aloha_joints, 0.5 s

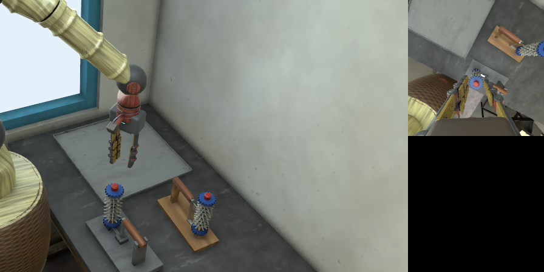R joints 21 -11 26 118 0 48 -55, 391 -136 300, -1 0 -100, 56 -83 -1, 40. Torso joints 293. Base. Camera -174 -1085 1295, 53 58 -62, 81 -56 17
[0.362, -0.194, 0.456, 2.054, -0.001, 0.837, -0.953, 0.30, 0.293, 0.000, 0.000, 0.000]

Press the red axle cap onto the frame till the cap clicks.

done
